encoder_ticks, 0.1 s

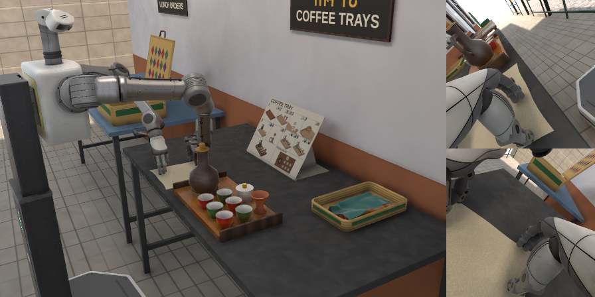R joints 83 32 -126 81 11 12 70, 617 -4 20, 1 2 -100, 13 99 2, 63, tips 12 11 134, 26 90 136, 7 90 135, -11 43 71. L joints 71 43 -107 98 -68 20 125, 444 23 20, 0 -2 -100, 13 99 -2, 62, tips 12 -12 134, 26 -90 136, 7 -90 135, -11 -44 71. Torso joints 783. Base. Camera -309 -1731 828, 50 79 -36, 84 -55 -4
2994,2413,613,2975,2178,2187,2845,63,12,11,134,26,90,136,7,90,135,-11,43,71,2851,2539,833,3159,1272,2275,3469,62,12,-12,134,26,-90,136,7,-90,135,-11,-44,71,783,0,0,2048

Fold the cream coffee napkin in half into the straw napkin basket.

2993,2412,614,2974,2178,2186,2844,63,12,11,134,26,90,136,7,91,135,-11,43,71,2851,2538,831,3159,1271,2273,3470,62,12,-11,134,26,-90,136,7,-90,135,-11,-44,72,783,0,0,2048
